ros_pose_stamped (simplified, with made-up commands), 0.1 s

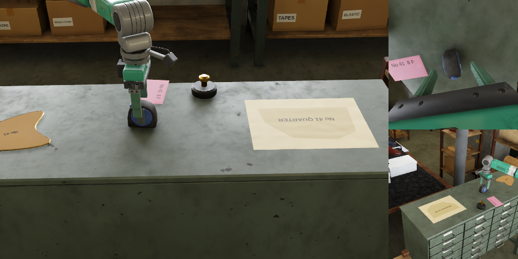R 380 -75 68, 0 1 -100, -8 -100 -1, 80. Base. Camera 508 -1096 728, 0 81 -59, 100 -1 -1
pose: {position: {x: 0.3805, y: -0.0754, z: 0.0677}, orientation: {x: -0.999, y: 0.040, z: 0.001, w: 0.003}}
gripper: {position: 0.0800}
base: {forward: 0.0000, left: 0.0000, turn_left: 0.000}

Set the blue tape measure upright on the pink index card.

pose: {position: {x: 0.3797, y: -0.0748, z: 0.0507}, orientation: {x: -0.999, y: 0.032, z: 0.000, w: 0.002}}
